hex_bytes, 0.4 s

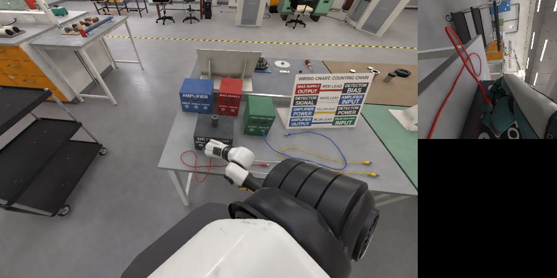R 14 627 423, -4 72 69, -99 -14 9, 3, tips 18 33 107, 18 58 108, 6 45 62, -10 43 55, -22 42 51. Base. Head -38 52. Camera 1536, 0 79 61, 100 0 0

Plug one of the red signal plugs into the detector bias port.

7F17F77F9800800800D1E7F17288287DB8F581F8007F38158027F181F8008008007FE804801800800
